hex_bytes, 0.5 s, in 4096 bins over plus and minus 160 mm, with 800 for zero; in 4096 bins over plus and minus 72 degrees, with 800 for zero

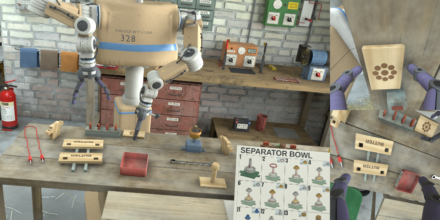R -263 548 1389, 10 99 3, 95 -10 28, 126, tips 0 -74 146, 0 74 147. L -77 795 1600, -22 97 0, -2 0 -100, 87, tips 0 51 146, 0 -52 146. Base. Camera 812, 3 38 92, 100 -9 0

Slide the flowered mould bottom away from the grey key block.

8008008008008008000008008008008008008008008008008008008006838007E380080086F7FF800800800
